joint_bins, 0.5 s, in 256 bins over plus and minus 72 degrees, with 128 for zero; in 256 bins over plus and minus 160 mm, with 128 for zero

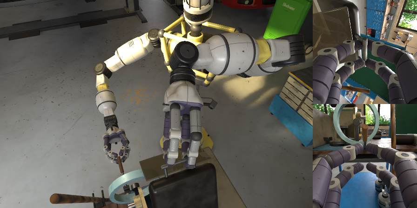R joints 59 39 -84 91 65 21 91, 882 -36 948, 59 80 14, 80 -59 0, 6, tips 29 -16 235, 29 16 235, -29 16 234, -29 -16 234. L joints 138 25 -121 75 -108 75 85, 984 411 1500, 78 44 -45, 30 38 88, 0, tips 30 9 233, 29 -8 233, -29 -12 232, -29 13 232. Torso joints 613. Camera 1266 547 2051, -56 -42 -71, -57 82 -3

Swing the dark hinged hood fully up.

128 128 128 128 128 128 128 8 128 128 128 128 128 128 128 128 128 128 128 128 123 127 132 105 139 126 110 1 128 128 128 128 128 128 128 127 129 128 128 128 127
